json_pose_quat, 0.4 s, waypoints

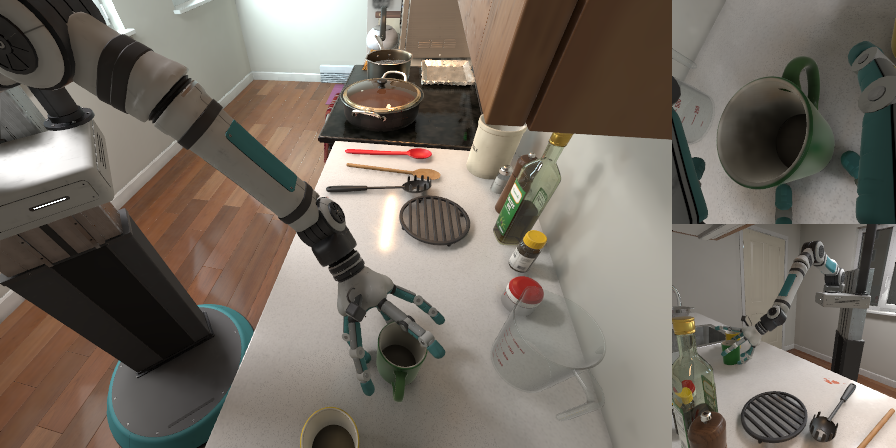R 612 532 970, 76 10 -64, -63 -9 -77, 150, tips 0 -118 127, 85 -28 147, 39 53 147, -39 53 147, -85 -28 147. Camera 750 354 1499, -61 34 -72, 53 85 -5
{"arm": {"position": [0.612, 0.532, 0.970], "rotation": [0.318, -0.682, 0.595, -0.283], "gripper": 0.150, "thumb": [0.000, -0.118, 0.127], "index": [0.085, -0.028, 0.147], "middle": [0.039, 0.053, 0.147], "ring": [-0.039, 0.053, 0.147], "little": [-0.085, -0.028, 0.147]}}

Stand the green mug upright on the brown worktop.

{"arm": {"position": [0.614, 0.532, 0.970], "rotation": [0.319, -0.682, 0.595, -0.283], "gripper": 0.143, "index": [0.084, -0.028, 0.146], "middle": [0.033, 0.045, 0.147], "ring": [-0.033, 0.045, 0.147], "little": [-0.084, -0.027, 0.146]}}
